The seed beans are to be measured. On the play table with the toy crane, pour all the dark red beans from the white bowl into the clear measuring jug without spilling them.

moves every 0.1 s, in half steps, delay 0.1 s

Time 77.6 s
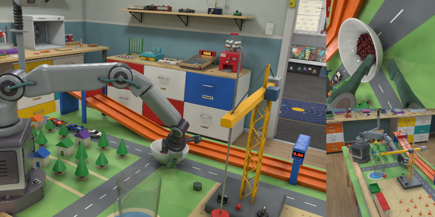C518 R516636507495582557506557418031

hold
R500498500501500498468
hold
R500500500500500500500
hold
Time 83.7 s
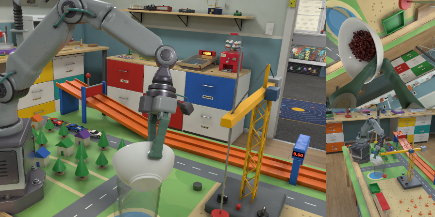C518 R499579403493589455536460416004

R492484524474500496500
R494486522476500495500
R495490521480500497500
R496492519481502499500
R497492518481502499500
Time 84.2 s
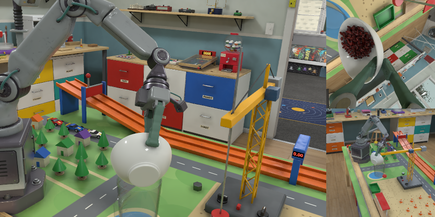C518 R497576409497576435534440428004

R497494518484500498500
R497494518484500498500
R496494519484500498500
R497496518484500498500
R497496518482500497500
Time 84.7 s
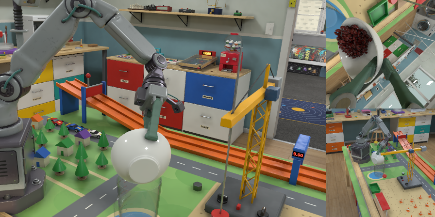C518 R496574414498564424532428439004

R497498518482500497500
R496498519484500498500
R496498519484500498500
R496498519484500498500
R497498518484500498500
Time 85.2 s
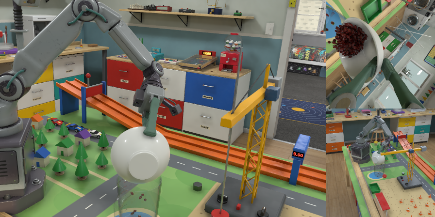C518 R495574419500551414530418451004

R497498518484500498500
R497500518482500497500
R496500519482500497500
R496498519484500498500
R499498519484500498500
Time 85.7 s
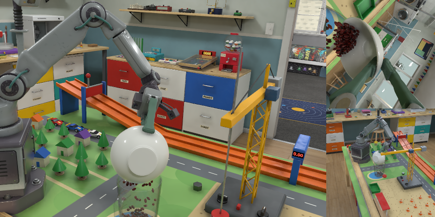C518 R495574424501537407528411464004

R497500520482500497500
R496500522480500497500
R496500522480500497500
R496502522480500497500
R496502522478500496500
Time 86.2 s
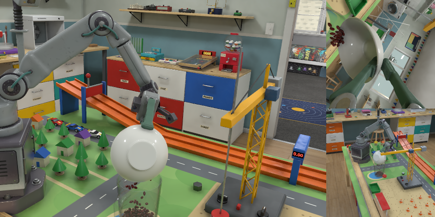C518 R494575430502521402525405480004

R496502522481500496500
R497502518485500497500
R497502510488500499500
R499500504
hold
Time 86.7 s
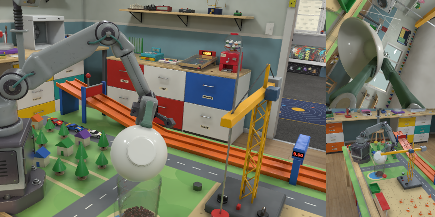C518 R493575434502506400523403494004

hold
hold
R500488500503500500500
R500478500508500499500
R503474500520502500500
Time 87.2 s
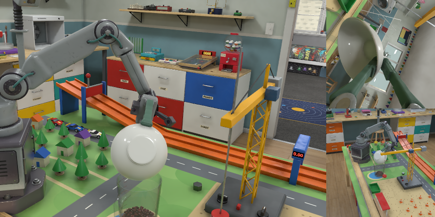C518 R493574435502509400522403492004

R506478499529504501500
R508482503532504501500
R509486509534504500500
R508492516536504499500
R512496521536502499500
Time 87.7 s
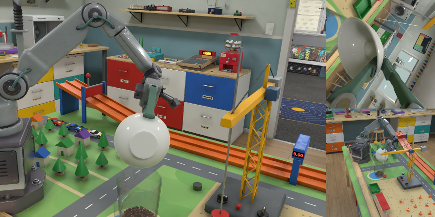C518 R495569436499538408522410463004

R514500528534502500500
R514504535537504500500
R515508541537504500500
R517512545536504499500
R516516549536504499500
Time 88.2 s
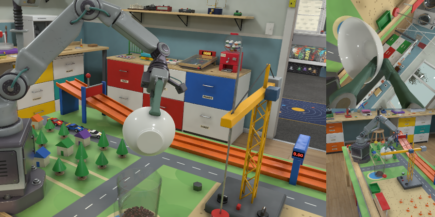C518 R499570445496568427520428433004

R518520553537504500500
R518524557537502500500
R518528560536502499500
R521530563537504500500
R520534564537504500500
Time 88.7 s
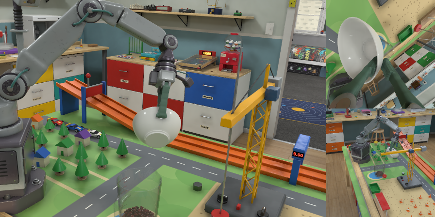C518 R504577460495589454517456412004

R517538565537504500500
R519542566537504500500
R519544566537504500500
R517548565537504500500
R517550562538504498500
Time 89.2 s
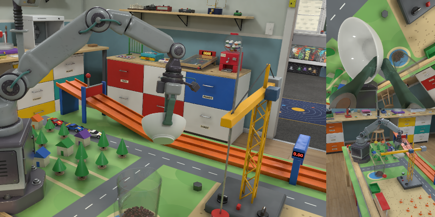C518 R509589478494599488513489401004

R515552561538504498500
R513554557539504501500
R512558555539504501500
R510558551537504500500
R510560547537504500500
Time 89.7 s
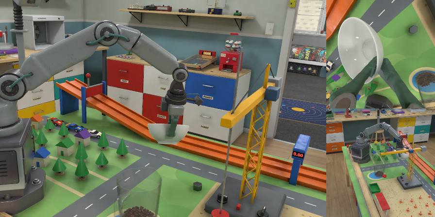C518 R513604494494597524510524403004

R508562543540504499500
R508564540538504498500
R506574536533502499500
R505582534524502500500
R504576522514502501500
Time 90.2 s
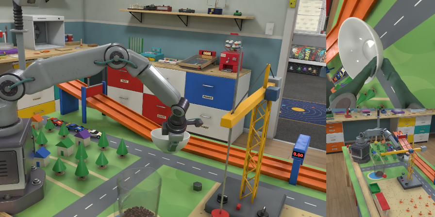C518 R515623506496584554507554416004

R502560511
R500540503
R499524502
R498510499
hold
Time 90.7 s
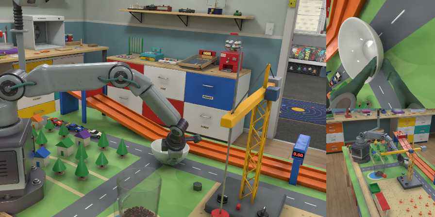C518 R516636508496582557507557418004

hold
hold
R500502500502500501532
hold
hold
hold
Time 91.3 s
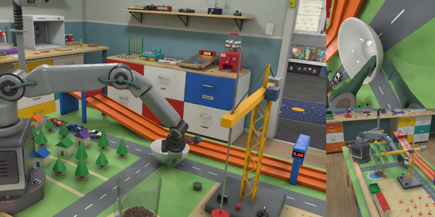C518 R516636508496581558506558419022

hold
hold
R501492496500500500505
R501480488
R501462478500500500505
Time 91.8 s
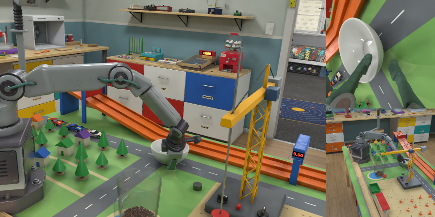C518 R516635507496581558506558419043

R501442468
R502424467500500500520
R503418472
R502418477500498500534
R501420481
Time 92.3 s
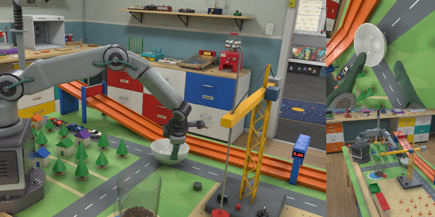C518 R516617500496581558507558419070

R499434487500500500523
R500454493
R501474498
R500490500
R500498500
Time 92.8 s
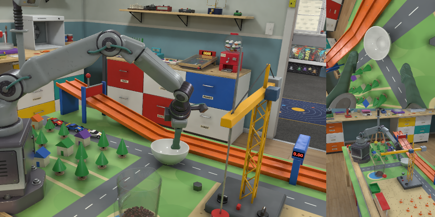C518 R516603497496581558507558419100

hold
hold
hold
hold
hold
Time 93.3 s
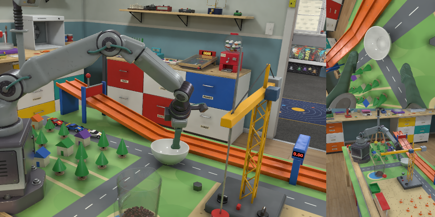C518 R516603497496581558507558419100

hold
hold
hold
hold
hold
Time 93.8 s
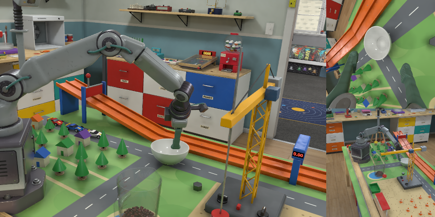C518 R516603497496581558507558419100

done
